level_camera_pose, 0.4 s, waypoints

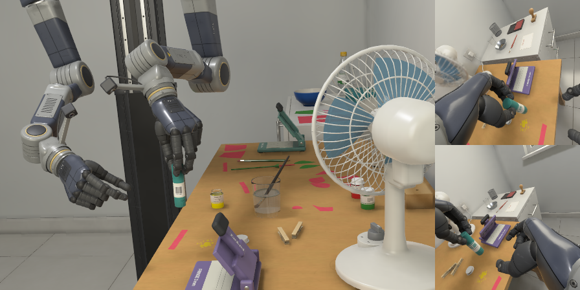R -214 317 1037, 87 50 4, 5 0 -100, 29, tips 15 17 124, 15 77 125, 6 43 74, -10 40 66, -22 39 59. L -102 277 1038, 0 100 0, -56 0 83, 15, tips 15 -31 124, 24 -60 125, 5 -62 125, -10 -43 56, -22 -41 51. Camera 462, -2 22 97, 100 8 0
R447579509587550504505500400029t500500500i500500500m500500500r500500500l500500500 L475569510500600500444500583015t500500500i500500500m500500500r500500500l500500500

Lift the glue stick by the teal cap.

R450579509587550504505499400029i500499500m500501500 L475569510500600500444500583000t501479492i498510496m500511495l501501501
